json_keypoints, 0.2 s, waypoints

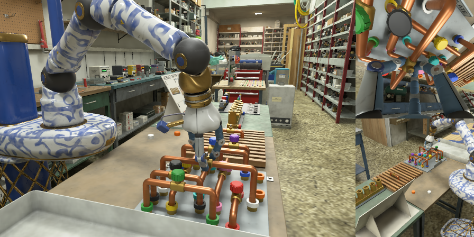R 630 -157 92, 10 23 -97, -2 97 23, 11, tips 0 -30 146, 5 2 145, -5 2 145. Base. Camera 738 -719 338, -30 92 -24, 95 31 -1
{"arm": {"points": [617.7, -184.2, 208.7, 629.9, -171.8, 88.9, 629.2, -141.4, 96.0], "thumb": [0.0, -29.6, 145.6], "index": [5.0, 2.5, 145.3], "middle": [-5.1, 2.2, 145.4]}, "base": [0.0, 0.0, 0.000]}

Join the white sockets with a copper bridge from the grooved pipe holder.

{"arm": {"points": [618.9, -184.0, 208.3, 630.5, -175.7, 87.5, 629.6, -137.3, 96.5], "thumb": [0.0, -9.0, 137.2], "index": [-18.9, -10.6, 126.3], "middle": [19.1, -10.8, 126.3]}, "base": [0.0, -0.1, 0.000]}
